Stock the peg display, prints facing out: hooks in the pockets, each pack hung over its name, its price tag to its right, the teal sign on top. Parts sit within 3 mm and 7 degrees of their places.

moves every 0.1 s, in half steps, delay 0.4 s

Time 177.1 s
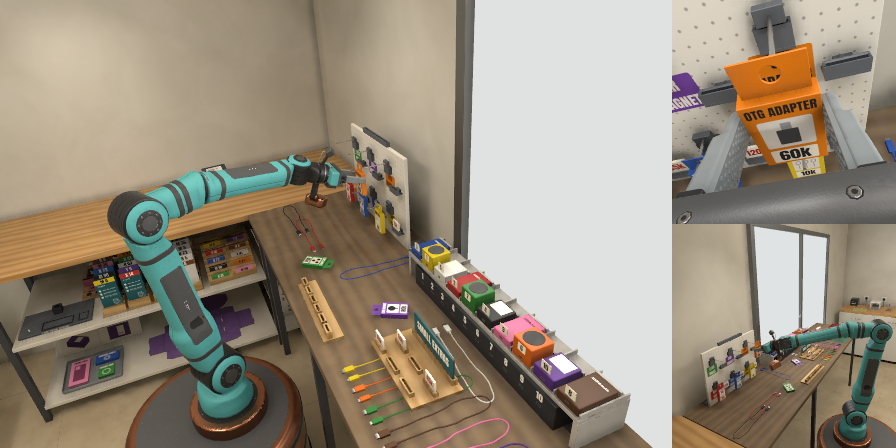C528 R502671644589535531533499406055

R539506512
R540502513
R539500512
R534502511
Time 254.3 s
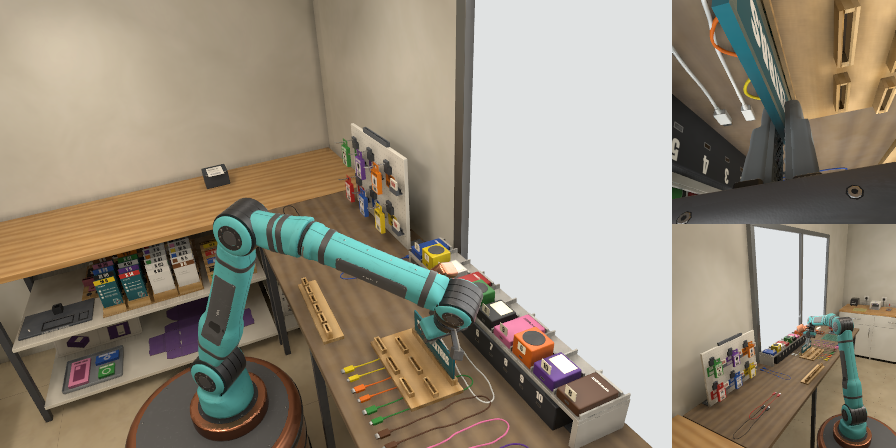C528 R537720490483587547405500467004

R537406587
R534394607
R529390619
R519390626
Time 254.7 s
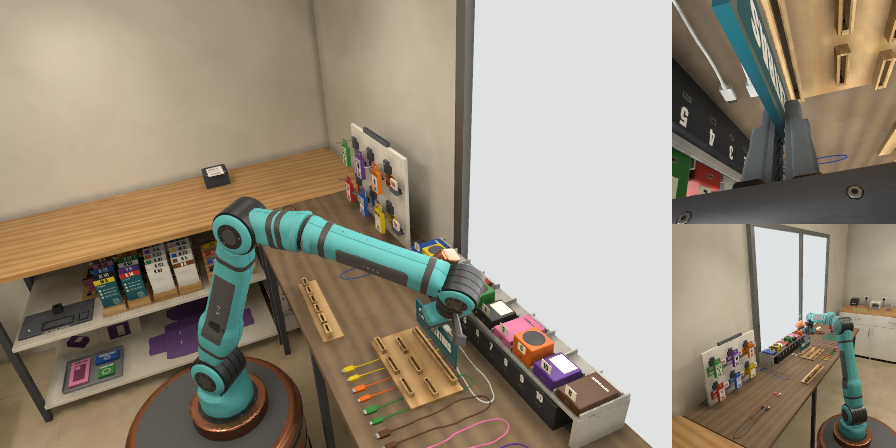C528 R539711493483587547405499467004

R512392631
R503394636
R496396639
R489400641
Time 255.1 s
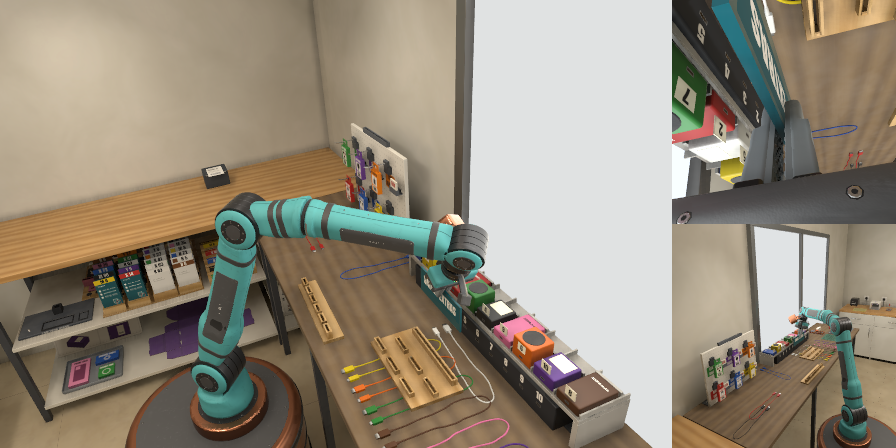C528 R545695509483587547405499467004

R485406643503498500500
R480410644
R476414646
R472416648
